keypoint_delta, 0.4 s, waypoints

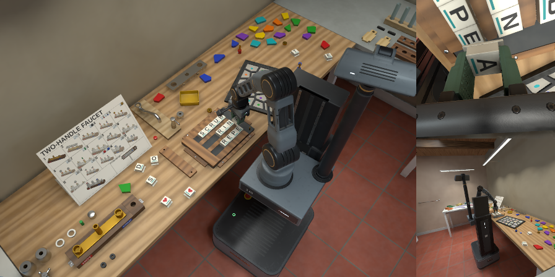R 126 1331 1047, -1 100 0, -60 -1 80, 33. Base. Camera 1419, -1 82 57, 100 1 0

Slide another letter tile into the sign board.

R535528515501500515503500487
